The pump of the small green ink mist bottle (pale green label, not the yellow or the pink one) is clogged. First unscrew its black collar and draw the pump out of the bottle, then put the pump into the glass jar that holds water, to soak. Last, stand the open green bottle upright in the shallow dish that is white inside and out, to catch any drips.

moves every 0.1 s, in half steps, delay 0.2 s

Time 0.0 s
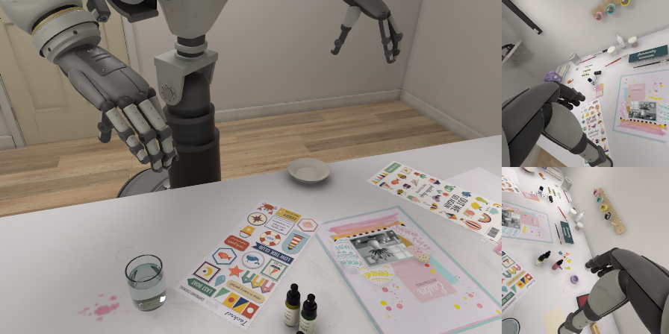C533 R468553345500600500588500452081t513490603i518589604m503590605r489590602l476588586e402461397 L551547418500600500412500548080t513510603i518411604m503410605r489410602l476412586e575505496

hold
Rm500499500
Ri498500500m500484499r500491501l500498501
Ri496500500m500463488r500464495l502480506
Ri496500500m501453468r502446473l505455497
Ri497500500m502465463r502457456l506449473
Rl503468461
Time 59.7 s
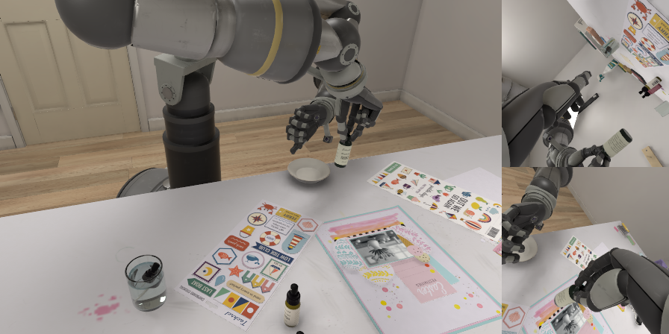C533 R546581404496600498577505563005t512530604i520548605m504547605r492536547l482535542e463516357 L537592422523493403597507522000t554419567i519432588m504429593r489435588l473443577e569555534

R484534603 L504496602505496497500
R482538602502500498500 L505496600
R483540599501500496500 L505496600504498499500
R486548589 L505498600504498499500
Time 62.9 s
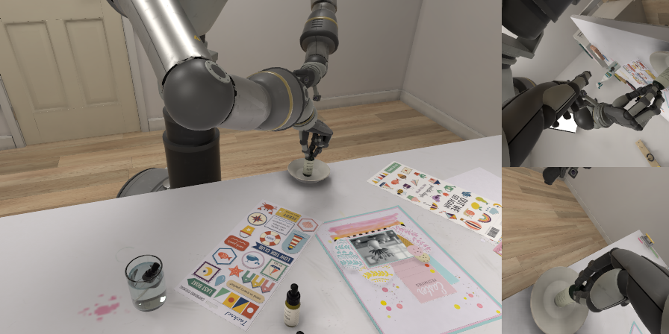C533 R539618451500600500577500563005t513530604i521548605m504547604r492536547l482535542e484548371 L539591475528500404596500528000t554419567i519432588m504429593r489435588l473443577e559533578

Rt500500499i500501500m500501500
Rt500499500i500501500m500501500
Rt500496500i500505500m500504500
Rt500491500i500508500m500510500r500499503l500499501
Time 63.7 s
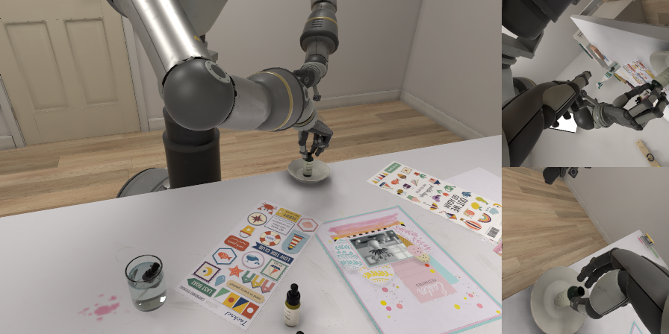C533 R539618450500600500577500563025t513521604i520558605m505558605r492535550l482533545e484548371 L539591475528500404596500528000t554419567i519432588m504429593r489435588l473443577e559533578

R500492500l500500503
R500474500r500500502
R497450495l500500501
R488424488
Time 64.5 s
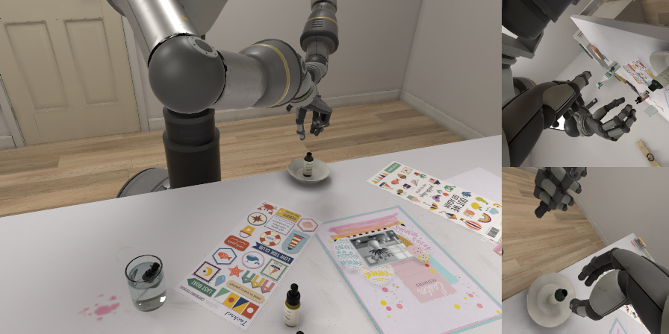C533 R535600447500600500577500563028t513519604i520560605m505559605r492534556l482533550e481540366 L539591475528500404596500528000t554419567i519432588m504429593r489435588l473443577e559533578

R480470485
R491486493
hold
hold
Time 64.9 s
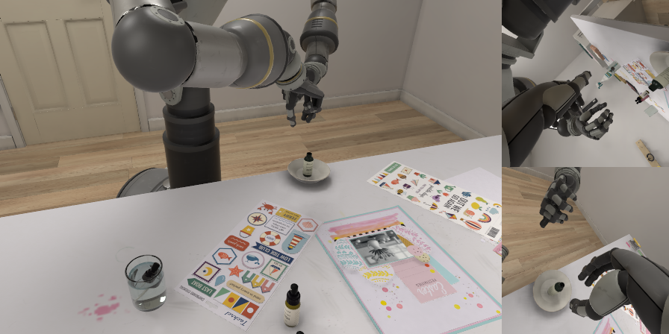C533 R530591443500600500577500563028t513519604i520560605m505559605r492534556l482533550e473530361 L539591475528500404596500528000t554419567i519432588m504429593r489435588l473443577e559533578

hold
hold
hold
hold
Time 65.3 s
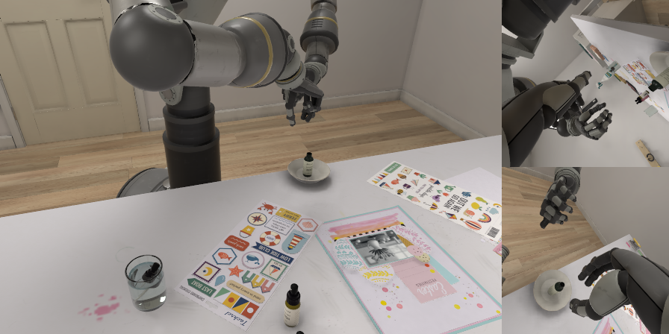C533 R529591442500600500577500563028t513519604i520560605m505559605r492534556l482533550e473530361 L539591475528500404596500528000t554419567i519432588m504429593r489435588l473443577e559533578

hold
hold
hold
hold
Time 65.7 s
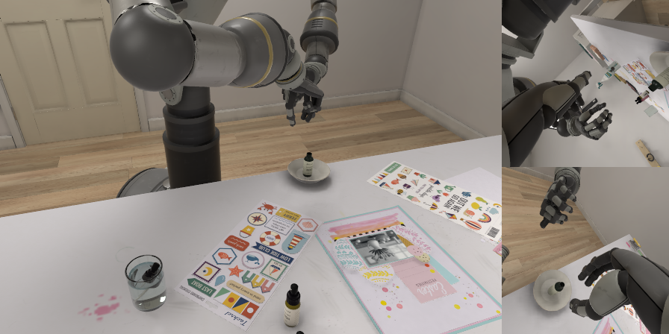C533 R529591442500600500577500563028t513519604i520560605m505559605r492534556l482533550e473530361 L539591475528500404596500528000t554419567i519432588m504429593r489435588l473443577e559533578

hold
hold
hold
hold
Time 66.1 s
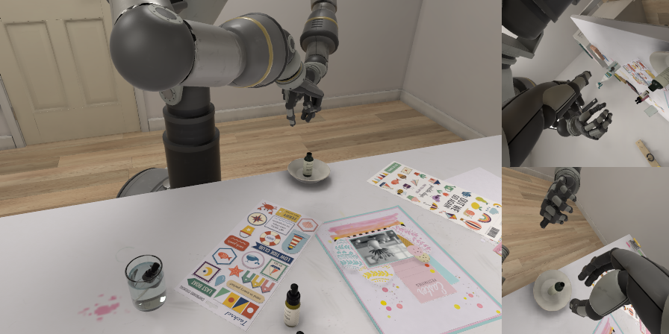C533 R529591442500600500577500563028t513519604i520560605m505559605r492534556l482533550e473530361 L539591475528500404596500528000t554419567i519432588m504429593r489435588l473443577e559533578

hold
hold
hold
hold
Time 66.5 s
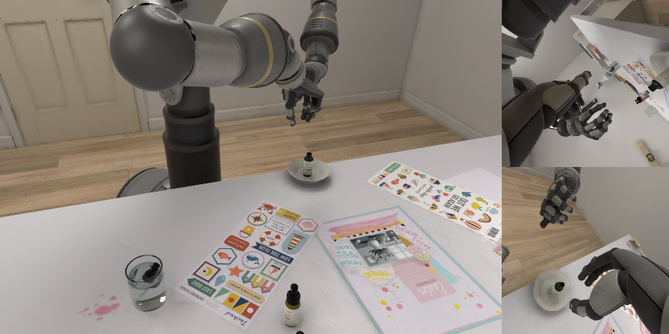C533 R529591442500600500577500563028t513519604i520560605m505559605r492534556l482533550e473530361 L539591475528500404596500528000t554419567i519432588m504429593r489435588l473443577e559533578

done
